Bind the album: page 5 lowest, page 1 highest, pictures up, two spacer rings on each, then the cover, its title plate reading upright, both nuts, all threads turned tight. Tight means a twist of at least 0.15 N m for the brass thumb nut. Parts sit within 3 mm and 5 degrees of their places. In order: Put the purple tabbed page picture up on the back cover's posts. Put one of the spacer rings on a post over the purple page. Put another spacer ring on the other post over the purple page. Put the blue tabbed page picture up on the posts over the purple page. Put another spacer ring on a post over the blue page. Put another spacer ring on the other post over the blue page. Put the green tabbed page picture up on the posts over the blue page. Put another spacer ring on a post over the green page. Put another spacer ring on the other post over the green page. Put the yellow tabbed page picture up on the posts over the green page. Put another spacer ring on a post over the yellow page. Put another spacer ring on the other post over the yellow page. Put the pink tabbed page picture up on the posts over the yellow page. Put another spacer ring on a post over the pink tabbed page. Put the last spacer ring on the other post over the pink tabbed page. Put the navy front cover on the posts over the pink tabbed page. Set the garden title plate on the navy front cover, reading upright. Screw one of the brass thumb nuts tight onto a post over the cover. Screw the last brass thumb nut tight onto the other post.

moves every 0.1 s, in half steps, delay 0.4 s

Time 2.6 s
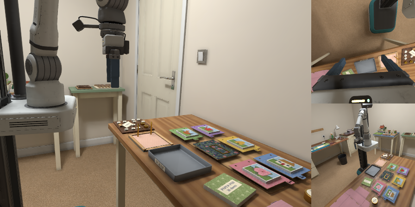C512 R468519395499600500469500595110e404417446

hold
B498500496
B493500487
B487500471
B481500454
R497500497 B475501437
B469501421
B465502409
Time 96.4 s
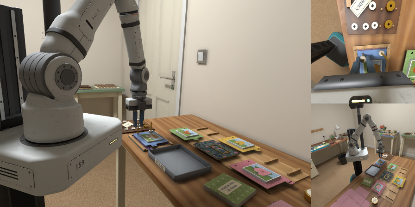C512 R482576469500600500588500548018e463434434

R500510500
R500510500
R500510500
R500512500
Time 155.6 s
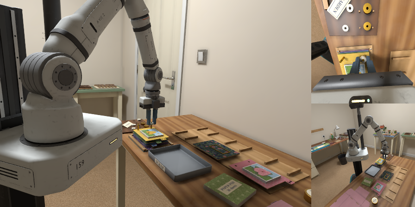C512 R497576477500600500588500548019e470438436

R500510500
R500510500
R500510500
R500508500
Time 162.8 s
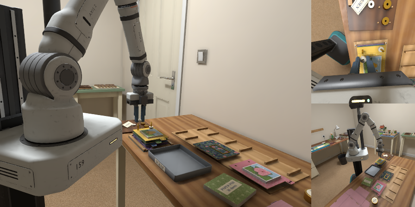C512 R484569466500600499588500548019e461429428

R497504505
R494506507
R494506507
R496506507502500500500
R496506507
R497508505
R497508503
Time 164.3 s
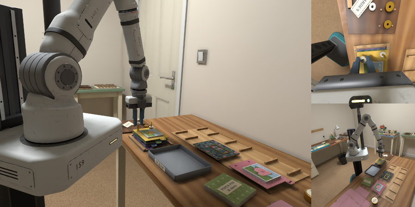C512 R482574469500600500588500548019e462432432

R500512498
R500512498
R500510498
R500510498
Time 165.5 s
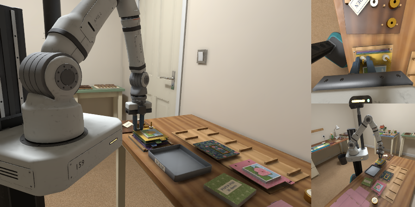C512 R482581469500600500588500548019e465436437

R500500500500500500540
R500500500500500500540
R500500498500500500540
R500500500500500500540
R500500500500500500536
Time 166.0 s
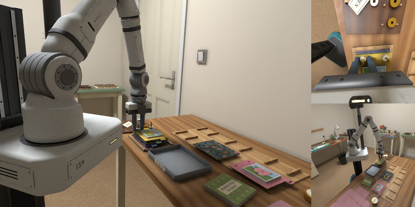C512 R482581469500600500588500548030e464437437

hold
hold
hold
R500498500
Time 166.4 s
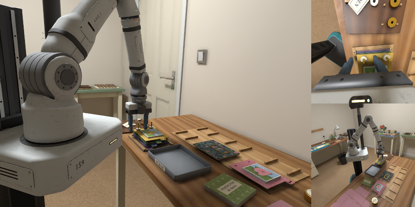C512 R482581468500600500588500548066e465437437

R500482500
R500464500
R502452499
R510450494
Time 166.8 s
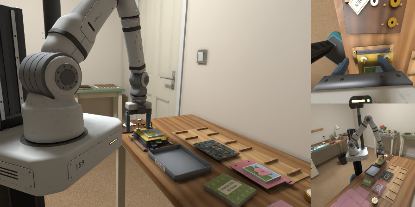C512 R482581468500600500588500548088e464437437

R529458483
R550468467
R569482454
R584494445
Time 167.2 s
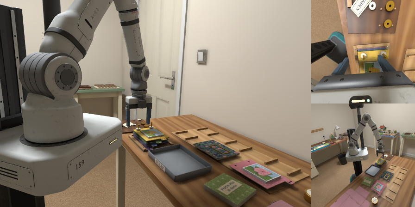C512 R482573468500600500588500548088e462433433

R591502442
R591506440
R591506440
R591508440
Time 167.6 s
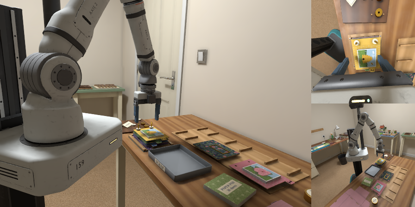C512 R494567460500600500588500548088e465428424

R591508440
R591508440
R591506442
R591508442
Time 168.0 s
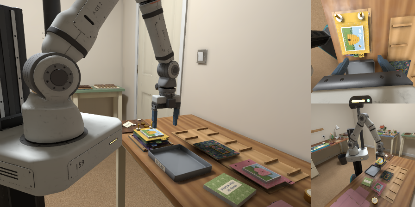C512 R514568447499600500588501548088e476430417

R591508442
R591508440
R591506442
R589506442
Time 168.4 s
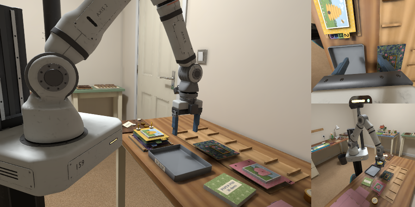C512 R533570434499600500588501548088e487434411

R589508442
R591508440
R591508442
R586510445
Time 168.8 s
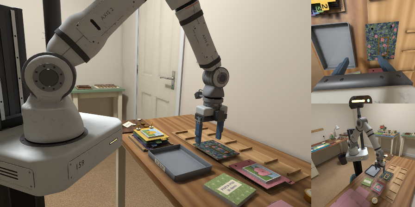C512 R553571422499600500588501548088e497439404

R572512452
R557514461
R537516476
R517516490
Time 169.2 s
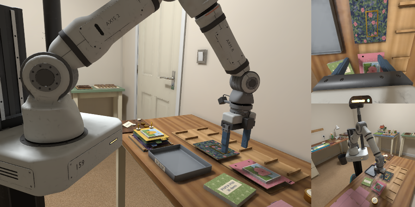C512 R572573409499600500588501548088e507447396

R505510497
hold
hold
hold
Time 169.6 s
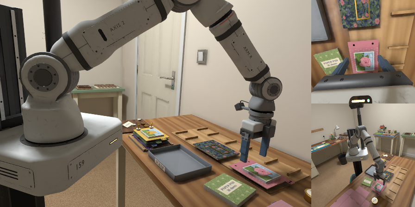C512 R583576401499600500588501548088e515455392

hold
R502516500
R504534499
R502538499
R500530500
R500516500
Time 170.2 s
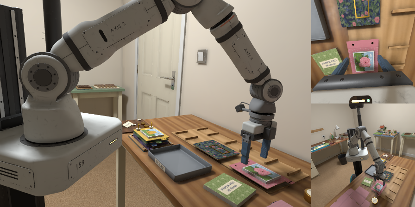C512 R583577401500600500588500548088e515456392

hold
hold
hold
hold
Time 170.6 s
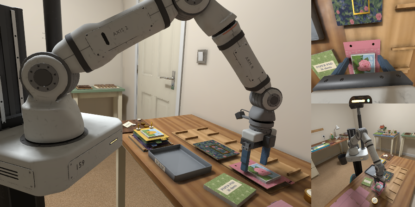C512 R584584401500600500588500548088e518461392

hold
R498500500500500500477
hold
R500498500
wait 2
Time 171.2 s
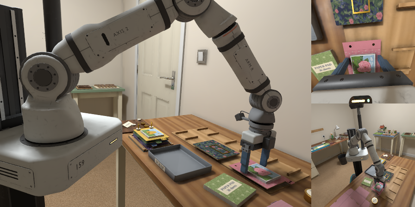C512 R584585401500600500588500548088e519461392

hold
R500492500
R500476502
R488462507
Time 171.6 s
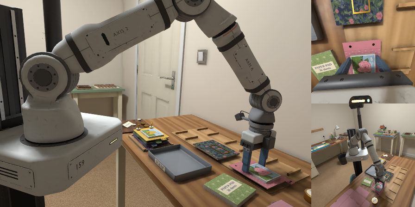C512 R584585401500600500588500548073e518461392

R473456518
R453460531
R431468545
R418476554
R414482557
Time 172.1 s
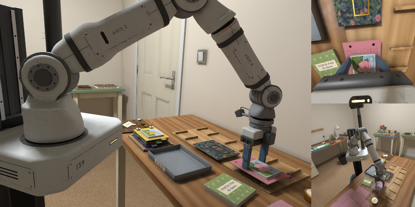C512 R583581402500600500588500548073e516458392

R412488556
R412490556
R411490558
R413490559
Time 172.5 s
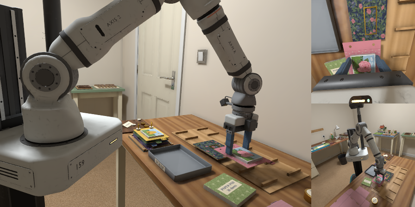C512 R569574411500600500588500548073e507447397

R413490559
R412490556
R412490556
R411490558
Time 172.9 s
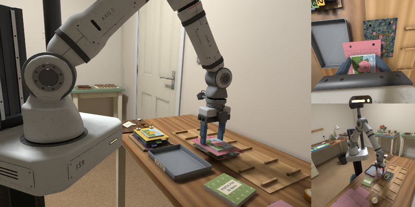C512 R550571423500600500588500548073e497439404

R411490558
R411490558
R414490557
R414492557
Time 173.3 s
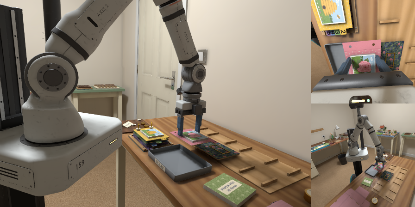C512 R532569436500600499588500548073e487434411

R421496552
R434500543
R453504530
R473510518
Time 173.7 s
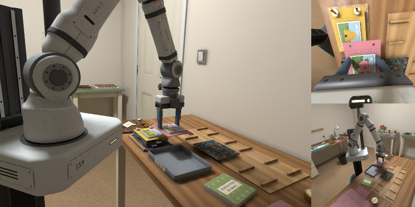C512 R513567449500600499588500548073e476430417

R488510507
R497506503
hold
hold
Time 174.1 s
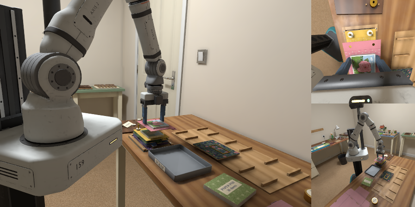C512 R498567458500600499588500548073e468429422

hold
hold
hold
hold
R500500502
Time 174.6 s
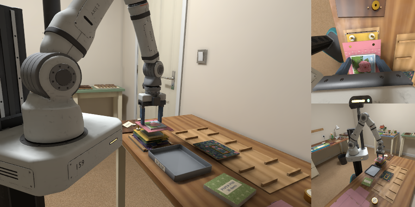C512 R497569459500600500588500548073e468430424

R497502505
R496502509
R495502511
R496502509
R496502509
R496504509
R494504509
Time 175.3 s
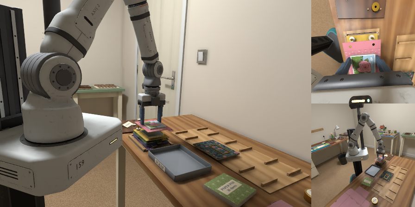C512 R496569461500600500588500548073e468430424

R496504509
R497506505
R497510503500502500500
R500510502
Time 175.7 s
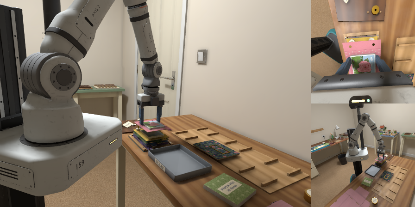C512 R495570463500600500588500548073e468431426

R500510500
R500510498
R500510500
R500512500
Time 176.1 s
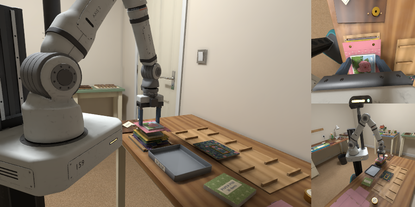C512 R495571464500600500588500547073e468432428

R500512500
R500510500
R500510500
R500510500
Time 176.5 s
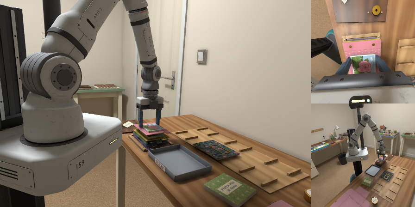C512 R495574464500600500588500547073e469433429

R500508500
hold
hold
hold
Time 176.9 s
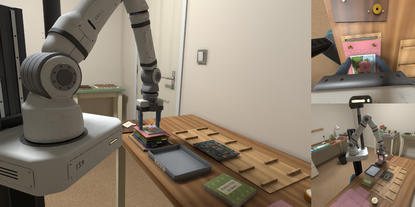C512 R495576464500600500588500547073e470435431

R500500500500500500510
R500500500500500500509
hold
hold
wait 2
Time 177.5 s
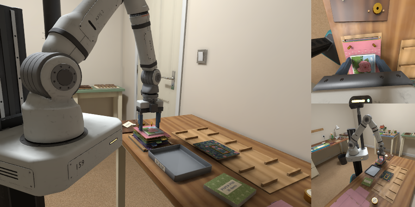C512 R495577464500600500588500547073e471435431

R500490500
R500474500
R499462506
R493462519
R490470541500488500500
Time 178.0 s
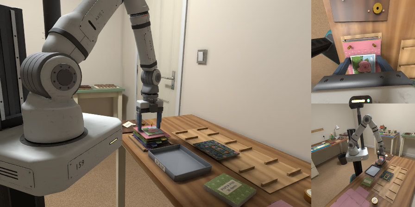C512 R495577464500600500588500547082e471435431

R484482562500468500500
R482496572500448500500
R480504573500434500500
R480508571500426500500
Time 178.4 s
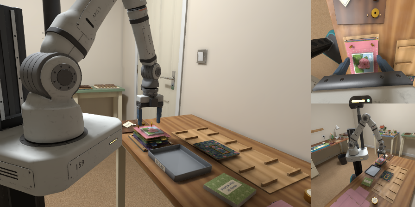C512 R494570466500600500588500547082e467432428

R481510574502424500500
R482512572500424500500
R482512572500424500500
R482512572500422500500
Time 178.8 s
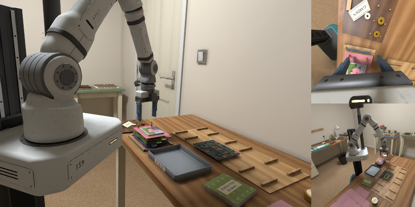C512 R491569480500600499567500574082e464434434

R482512572502422500500
R482512572502424500500
R480512571500424500500
R480512571500424500500
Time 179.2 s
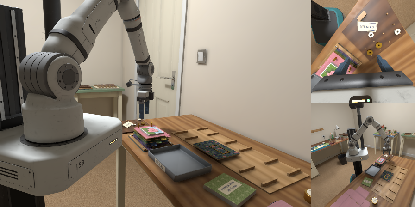C512 R487571496500600499516501599082e462441443

R481514574500424500500
R482516570500440500500
R483518566502468500500
R487520550502490500500
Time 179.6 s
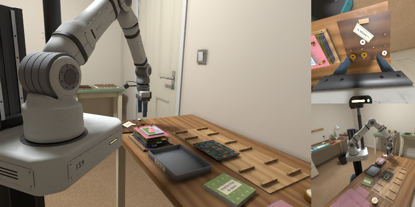C512 R483574512500600500459500591082e460448452

R493520529
R497516514
hold
hold
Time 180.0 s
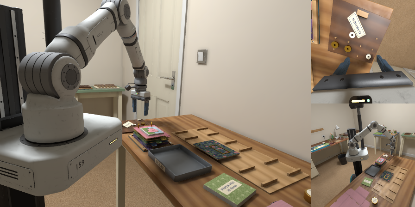C512 R480577527500600500425500566082e458458460

hold
hold
hold
R500502500500498500460
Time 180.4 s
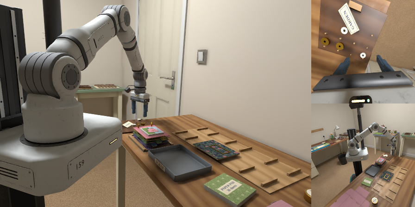C512 R479580531500600500425500566082e458463463

R500506500500498500460
R500508500500500500460
R500508498500500500460
R500510498500500500461
R500514498
R500520500
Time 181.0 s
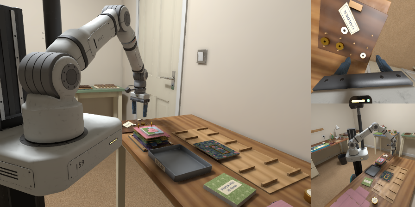C512 R479581531500600500424500565073e458463463

R500524500
R500524500
R500520500
R500512500
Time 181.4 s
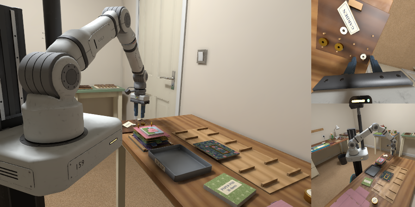C512 R479583531500600500424500565037e458464464

hold
hold
R500502500500500500486
hold
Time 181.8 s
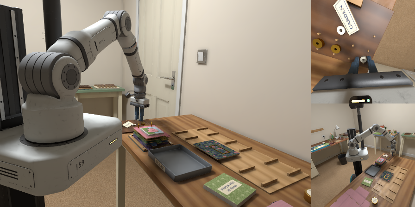C512 R479588531500600500424500565025e459467465

hold
hold
hold
hold
R500492502
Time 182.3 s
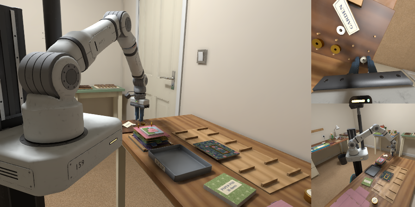C512 R479588531500600500424500565019e459467466

R500474502
R502456492
R507446479
R513448466500512500500
R518458453500530500500
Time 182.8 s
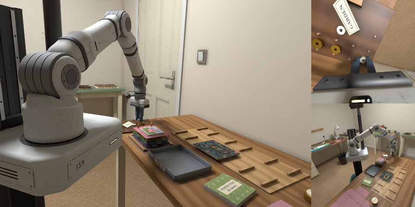C512 R479588531500600500424500565018e459467465

R520470443500548500500
R523478440500566500500
R523484440498574501500
R521486439498576501500
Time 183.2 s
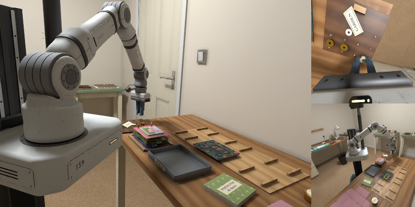C512 R480578527500600500426500568018e459458460

R521488439500576500500
R523490440500576500500
R523490440500576500500
R523490440500578500500
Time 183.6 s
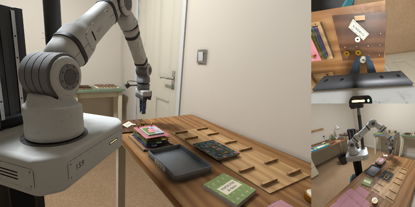C512 R485573514500600500463500593018e461449452

R521490439500578500500
R521490439500576500500
R521492439498576501500
R523492440498576501500
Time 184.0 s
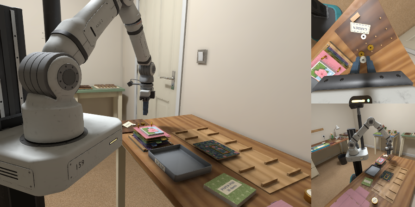C512 R489570501500600500520500598018e463443445

R523494442500562500500
R521498441500534500500
R518504453500512500500
R511512472
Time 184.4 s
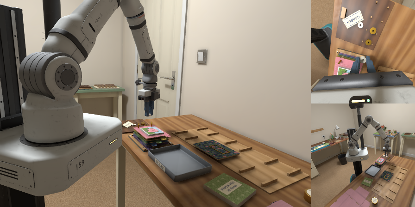C512 R494568488500600500570500571018e465437438

R505512489
hold
hold
hold
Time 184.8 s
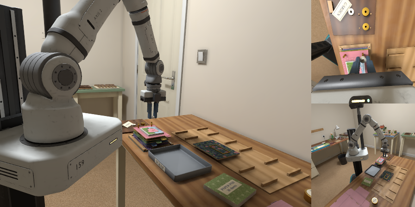C512 R498568476500600500588500547018e468434431

hold
hold
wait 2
R498502501
R497504505
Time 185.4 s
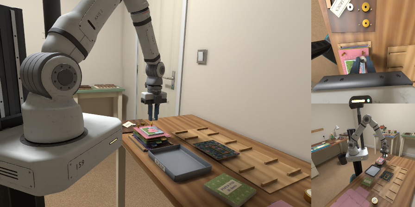C512 R499570474500600500588500547018e469435431

R496506507
R496506507
R496506507
R496506507
R497508505
R497510503
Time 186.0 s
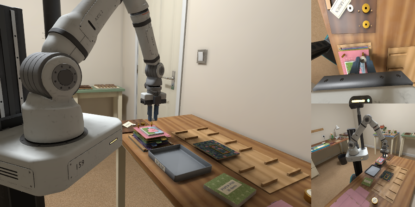C512 R498571476500600500588500547018e469435432

R500510502
R500510500
R500512498
R500512500
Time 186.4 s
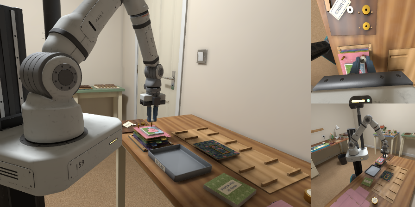C512 R497572477500600500588500547018e469436434

R500510500
R500510500
R500512500
R500512500
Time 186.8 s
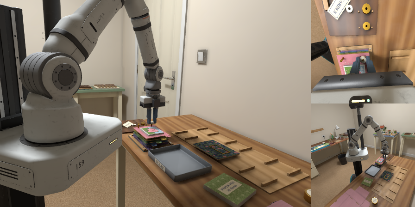C512 R497575477500600500588500547018e470438435

R500508500
hold
hold
hold
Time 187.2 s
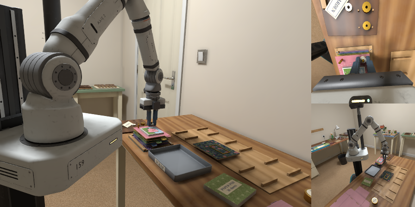C512 R497577477500600500588500547018e471439437

R500500500500500500510
R500500500500500500507
hold
hold
R500492500
